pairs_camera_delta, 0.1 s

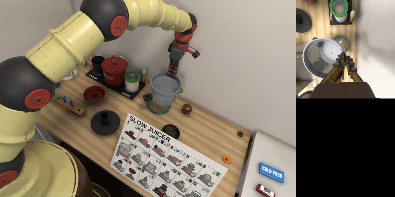R 125 -127 966, -10 62 78, 51 -65 57, 6. Base. Camera 904, 9 -62 -78

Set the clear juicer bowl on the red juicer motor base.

position x=-43 y=-35 z=+5 rotation rx=-1.3 ry=+5.3 rz=+7.2 grip=-6 | base forward=+0 left=+0 turn_left=+0.0
